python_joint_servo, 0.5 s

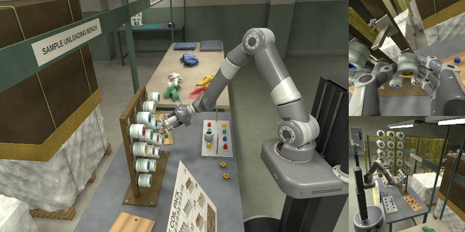R joints 66 33 18 120 95 50 -43, 600 -338 206, 90 5 -44, -20 -84 -50, 51, tips 0 -35 175, 30 34 178, 0 39 178, -30 33 178. Torso joints 761. Base. Camera 591 766 902, -5 -87 -50, -99 9 -5
arm.servo_j([1.148, 0.576, 0.309, 2.097, 1.652, 0.868, -0.756])
arm.gripper.move(0.051)
arm.move_thumb(0.000, -0.035, 0.175)
arm.move_index(0.030, 0.034, 0.178)
arm.move_middle(0.000, 0.039, 0.178)
arm.move_ring(-0.030, 0.033, 0.178)
torso.move(0.761)
base.move(0.000, 0.000, 0.000)

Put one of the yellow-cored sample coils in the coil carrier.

arm.servo_j([1.135, 0.485, 0.250, 2.031, 1.190, 0.845, -0.291])
arm.gripper.move(0.035)
arm.move_thumb(0.000, -0.014, 0.169)
arm.move_index(0.030, 0.022, 0.175)
arm.move_middle(0.000, 0.019, 0.174)
arm.move_ring(-0.030, 0.022, 0.175)
